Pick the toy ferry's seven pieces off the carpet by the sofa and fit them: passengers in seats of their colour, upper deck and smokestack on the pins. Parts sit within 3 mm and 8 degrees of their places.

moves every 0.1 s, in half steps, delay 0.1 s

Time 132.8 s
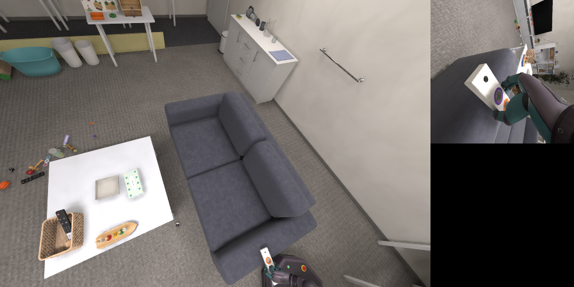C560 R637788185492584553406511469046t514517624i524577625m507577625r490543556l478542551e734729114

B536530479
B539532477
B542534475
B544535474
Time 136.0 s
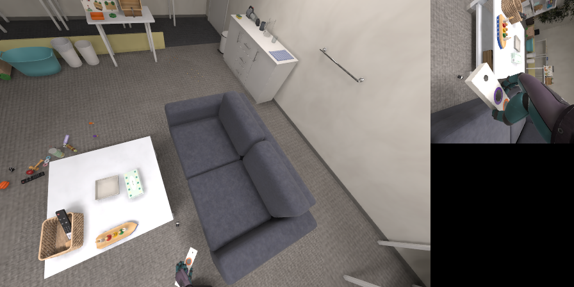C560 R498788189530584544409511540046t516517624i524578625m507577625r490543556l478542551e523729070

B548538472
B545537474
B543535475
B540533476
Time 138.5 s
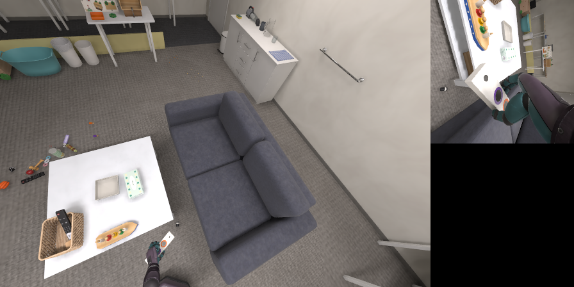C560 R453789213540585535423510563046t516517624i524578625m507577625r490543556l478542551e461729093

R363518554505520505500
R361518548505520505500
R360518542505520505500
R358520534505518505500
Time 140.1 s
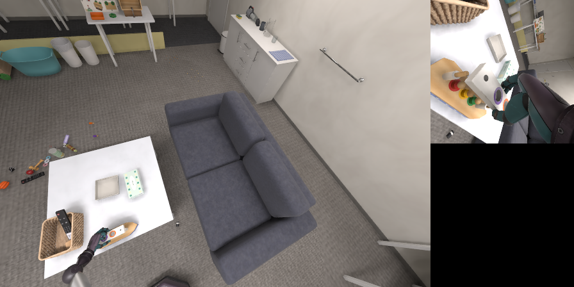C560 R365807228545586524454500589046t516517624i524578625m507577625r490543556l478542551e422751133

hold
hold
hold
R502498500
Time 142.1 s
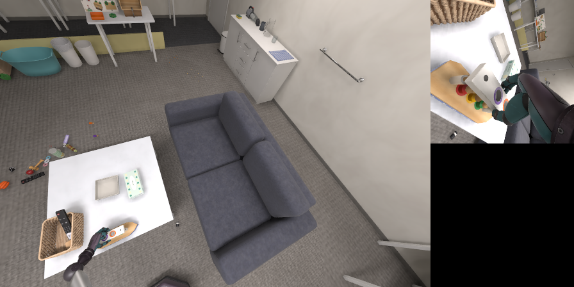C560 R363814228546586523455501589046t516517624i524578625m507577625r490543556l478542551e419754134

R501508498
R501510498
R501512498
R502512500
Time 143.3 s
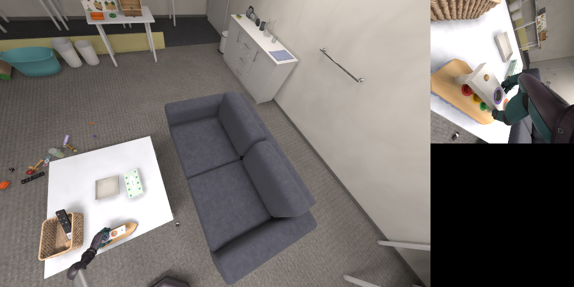C560 R363820228546586523455501589046t516517624i524578625m507577625r490543556l478542551e418755134

R502510500
R502512500
R502514500
R504514499
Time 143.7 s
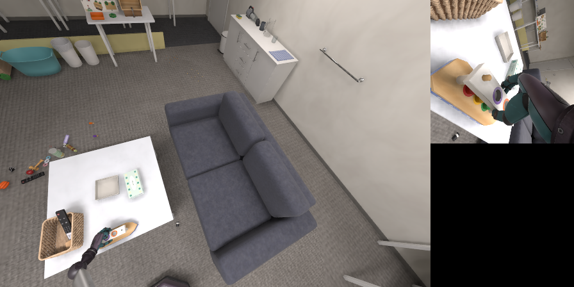C560 R362821228546586523455500589046t516517624i524578625m507577625r490543556l478542551e418755134

R504516499
hold
R502506500
hold
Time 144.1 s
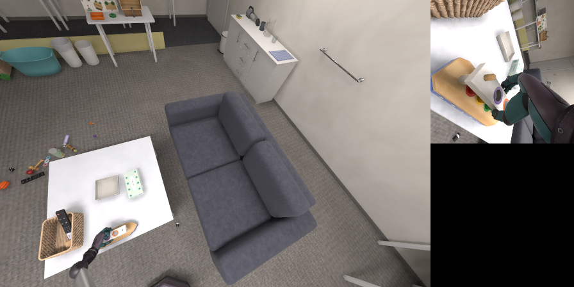C560 R363824228546586523455500589046t516517624i524578625m507577625r490543556l478542551e418755135

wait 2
Rt501527494i499490499m499484496
Rt500509499i500496500m500494499
Rt500499500i500501500m500501500
Rt500497500i500503500m500503500
Rt500495500i500505500m500505500
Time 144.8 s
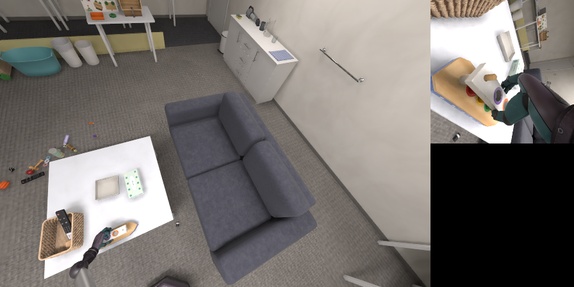C560 R363824228546586523455500589049t516515625i524579625m507579625r490543556l478542551e418756135

Rt499492500i500508500m500507500r500500503l500499504
Rt499495500i500504500m499504500r500499504l500499503
Rt499498500i499500500m499501500r500498507l501498506
R502496500t499495500i500504500m499505500r500499504l500499503
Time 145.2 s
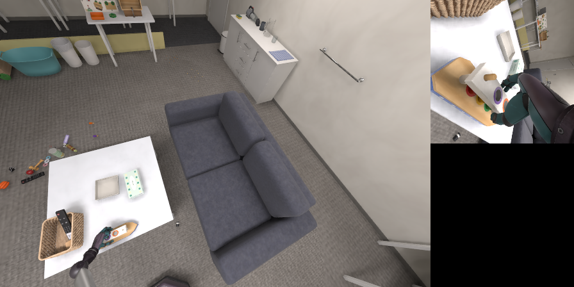C560 R363824228546586523455501589062t516508625i524586625m507585625r490542559l478541554e418756135

R498486499i500505500r500501503l500500503
R493472496m500505500r500500502l500500502
R486450491r500500502
R483432488
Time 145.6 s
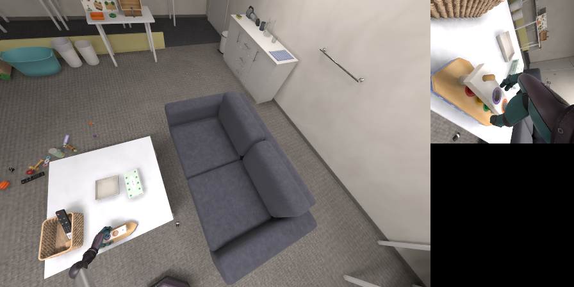C560 R362823227546586523455501589070t515504625i524590625m506589625r490542563l478540558e418755134

R479420489r500499501l501500501
R479420489r500499501
R485440489
R492466494r500500501
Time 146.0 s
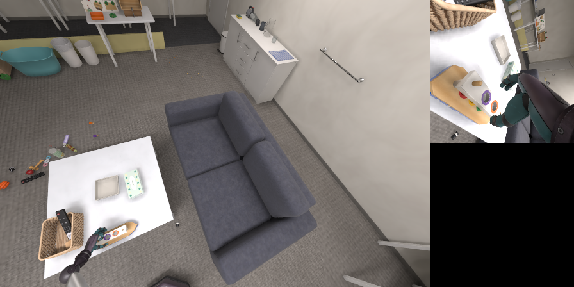C560 R358810226546586523455500589072t515503625i524590625m506590625r490540565l479539559e417755133

hold
hold
hold
R535490500500494500500t500505500i500493500m500494500
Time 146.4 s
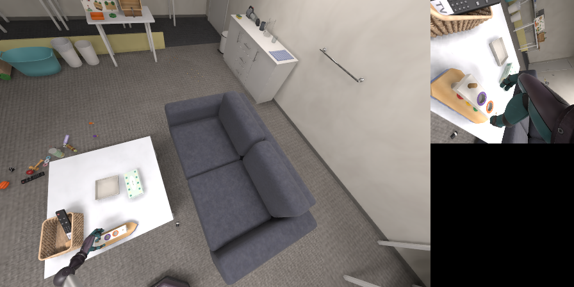C560 R358807225546586523455501589072t515503625i524590625m506590625r490540566l479539559e416755133

R570478502500490500500t500511500i500487500m500488500
R608466503500484500500t500511500i500487500m500488500e594434473
R624462501500482500500t500510500i500495500m500494500
R633464497498480499500t500503500i500496500m500495500
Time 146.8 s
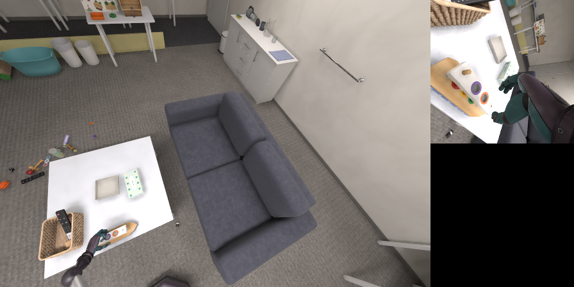C560 R369804226545586525450501586050t515513625i524577625m506579626r490540566l479539559e424749130

R634462494498480499500t500503500
R633464490498480499500t500499500i500499500m500499500
R633464490498482499500t501508499i499496500m500496499r500500499
R633466488498484499500t500503500i500499500m500499500r500499500
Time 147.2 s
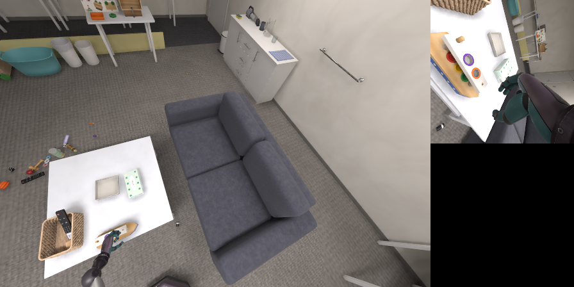C560 R390798225542586530440502580044t515516625i524575625m506576626r490540566l479539559e441739123

R635468488497486497500t500507499i500496500m500496499r500500499
R634470486499486496500t500498500i500501500m500501500r500500501
R636474484499486496500t500498500
R635476480498486499500
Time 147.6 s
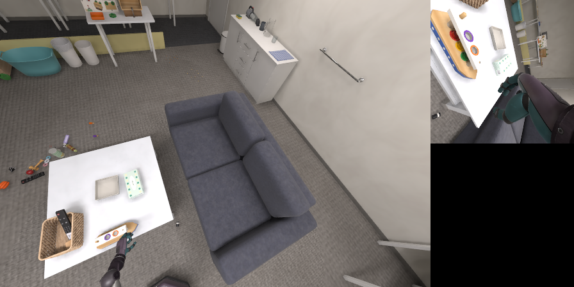C560 R412793223541585532433504574037t515521624i524573625m506573625r490540566l479539559e453733113

R636480475497486497500i500501500
R635484470497486497500
R632486466497486497500
R633488462497484497500
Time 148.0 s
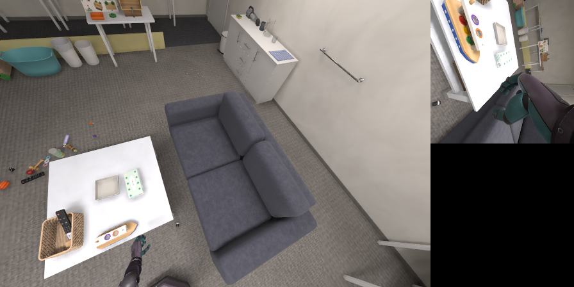C560 R434790219540585535428506569040t515519624i523574625m506575625r490540566l479539559e459730102

R629490456497484495500
R624492452497482495500
R610494451497484495500
R576496465497488497500
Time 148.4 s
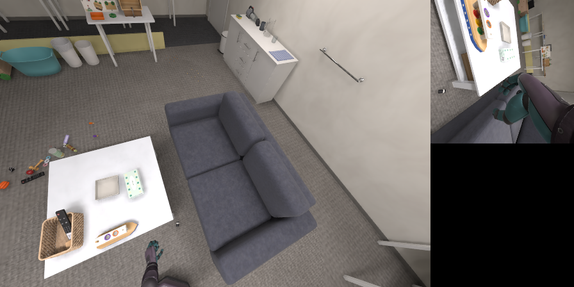C560 R456789212539585537422509561040t515519624i523575625m506575625r490540566l479539559e460729093

R540498480
hold
hold
hold
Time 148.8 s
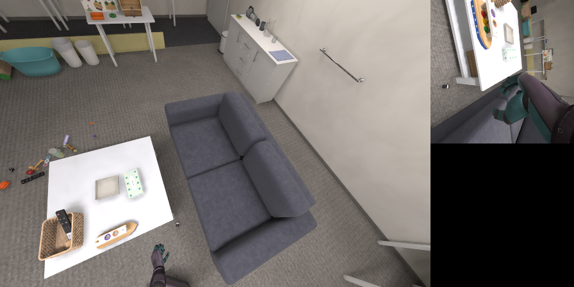C560 R463788209538585537419511558040t515519624i523575625m506575625r490540566l479539559e459729089

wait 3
R500500500
hold
hold
B499498498
B496492493
B492482485
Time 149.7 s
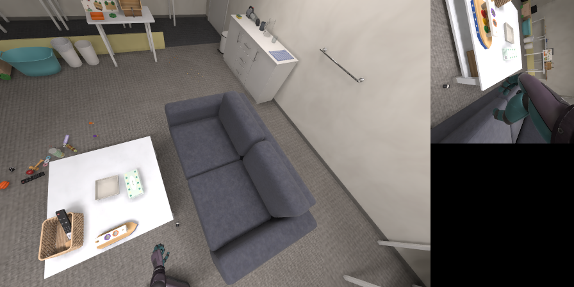C560 R464788209539585537420511559040t515519624i523575625m506575625r490540566l479539559e461729090

B488472477
R504500499 B484463469
B480456463
B476449457
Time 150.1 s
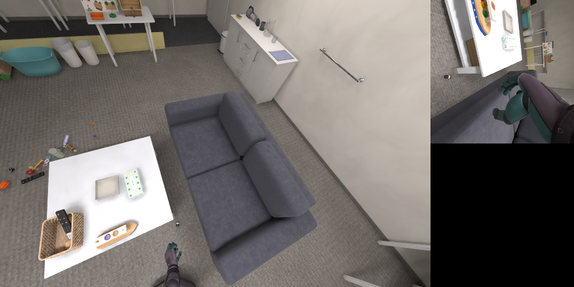C560 R486788210541585534424511564040t515519624i523575625m506575625r490540566l479539559e472729091

B473443452
B470439448
B469436445
B468435444
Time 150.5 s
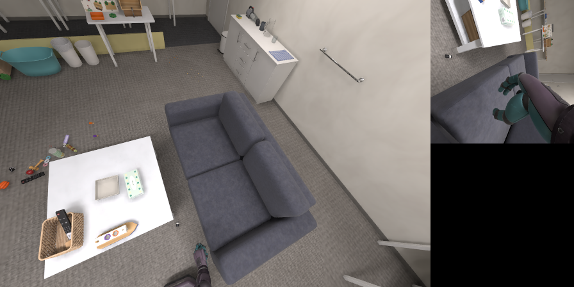C560 R538788206546585527435511575040t515519624i523575625m506575625r490540566l479539559e507729090

B469435444
B470437446
B471440448
B473445452
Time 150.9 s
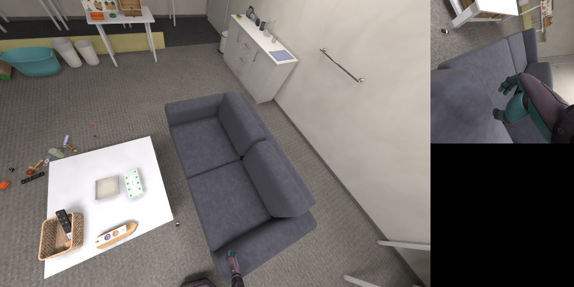C560 R581789196549585521446511584040t515519624i523575625m506575625r490540566l479539559e531729086

B476450457
B480457463
B484464470
B488473477
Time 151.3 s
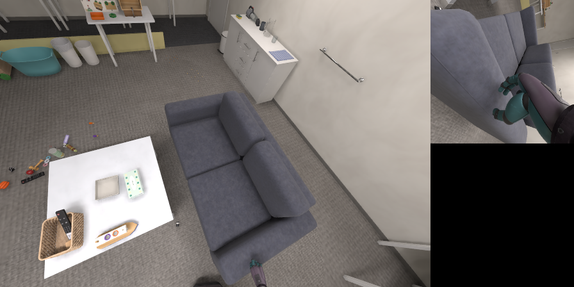C560 R617788182551585515456511589040t515519624i523575625m506575625r490540566l479539559e556729079

B492482485
hold
hold
hold
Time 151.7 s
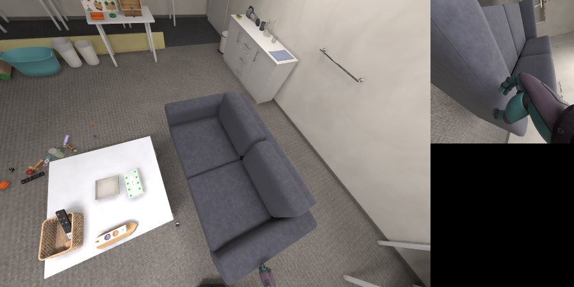C560 R628788177551585513460510591040t515519624i523575625m506575625r490540566l479539559e565729075

B500499500
B500496500
B500492501
B501489503
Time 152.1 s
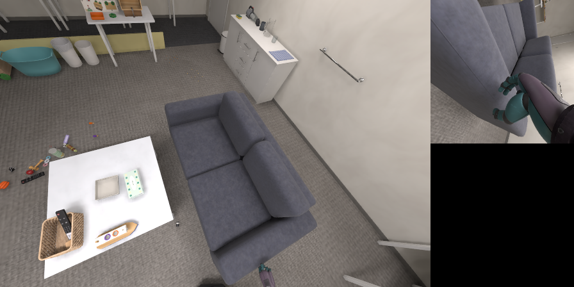C560 R628788177552585513460511591040t515519624i523575625m506575625r490540566l479539559e565729075

B501485504
B502481504
B503478505
B503474507
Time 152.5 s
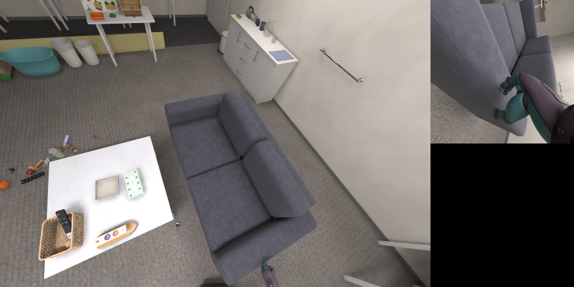C560 R634788178552585514459511590040t515519624i523575625m506575625r490540566l479539559e570729076

B503471508
B504467508
B505463509
B505459510
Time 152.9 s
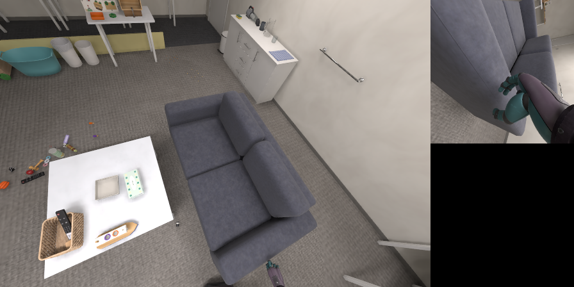C560 R643788181551585515457511590040t515519624i523575625m506575625r490540566l479539559e582729077

B505456511
B505454512
B506451513
B507447513
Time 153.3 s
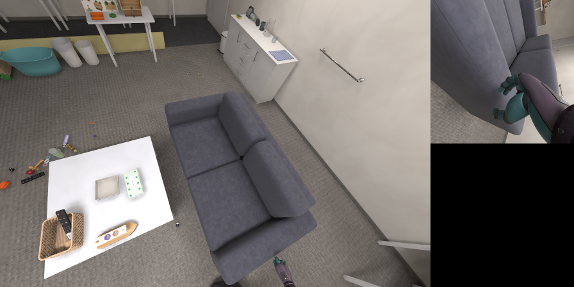C560 R657788186551585516454511588040t515519624i523575625m506575625r490540566l479539559e599729080

B507444514
B507441515
B507439516
B508437516
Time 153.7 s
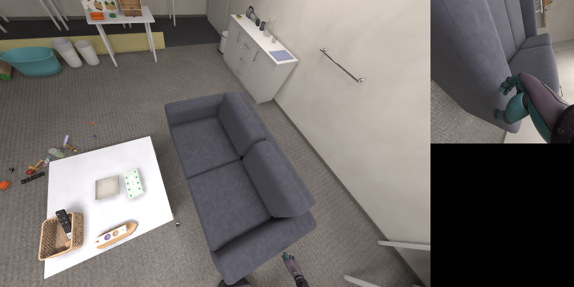C560 R675788192550585518450511586040t515519624i523575625m506575625r490540566l479539559e621729084

B509435517
B509432517
B509430518
B509428518
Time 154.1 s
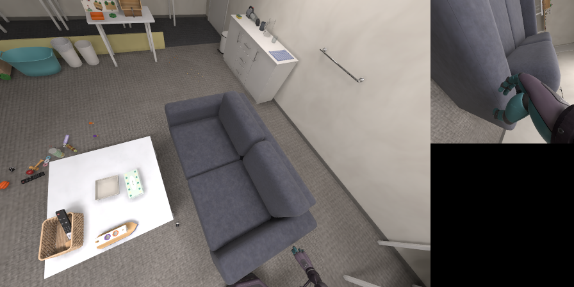C560 R696788201549585521446511584040t515519624i523575625m506575625r490540566l479539559e646729090

B509427518
B509425519
B510424519
B510422520
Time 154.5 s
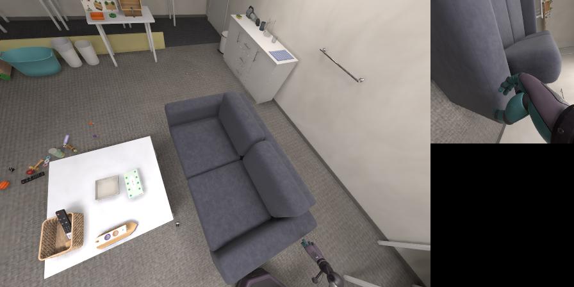C560 R719788212548585523442511581040t515519624i523575625m506575625r490540566l479539559e674729098

B510421520
B510421520
B510421520
B510420520
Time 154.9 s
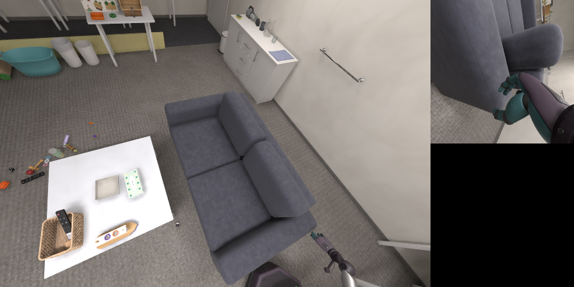C560 R745788227546585526437511577040t515519624i523575625m506575625r490540566l479539559e712729112

B511419521
B511420521
B511420520
B510420520
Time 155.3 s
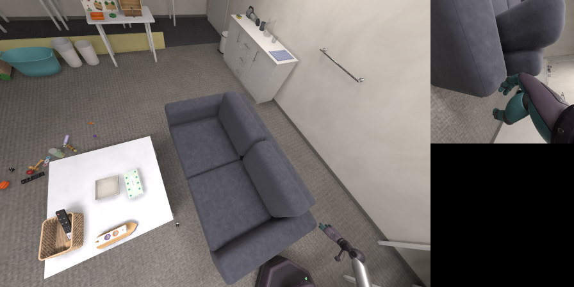C560 R765788240545585529433511573040t515519624i523575625m506575625r490540566l479539559e734729121

B510421520
B510422520
B510423519
B510423519
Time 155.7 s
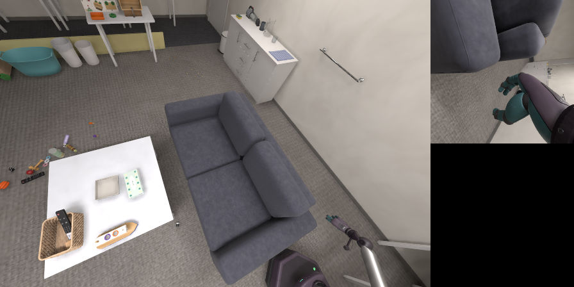C560 R787788255543585531429511569040t515519624i523575625m506575625r490540566l479539559e763729135

B509425519
B509426519
B509428519
B509430518
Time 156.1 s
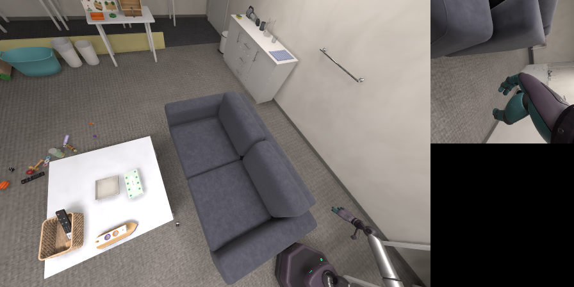C560 R807788271541585534425511565040t515519624i523575625m506575625r490540566l479539559e789729150

B509432517
B508434517
B508436516
B508439515
